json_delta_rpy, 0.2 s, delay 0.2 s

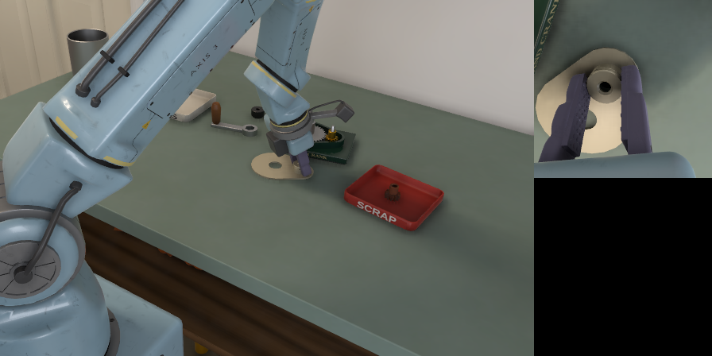R 553 -86 19, 29 -19 -94, -56 -83 0, 26. Base. Camera -187 -410 527, 73 39 -55, 50 -86 6

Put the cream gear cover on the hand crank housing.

{"arm": {"position": {"x": 0.1, "y": 0.1, "z": 5.4}, "grip": 0.00}}
